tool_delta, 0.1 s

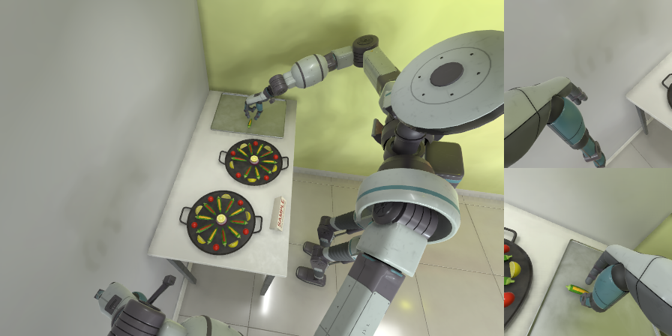R 32 999 1060, -6 99 -11, -95 -2 32, 10, tips 21 36 153, 23 80 155, 8 54 93. L -301 775 70, 0 100 0, 93 0 -37, 119, tips 21 13 152, 30 -130 154, 6 -130 154. Base. Camera 1925, 3 82 57, 100 -3 0

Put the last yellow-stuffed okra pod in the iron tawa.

R505508510500500501504t500498500i500503499m500500500 L500500500 B500500500
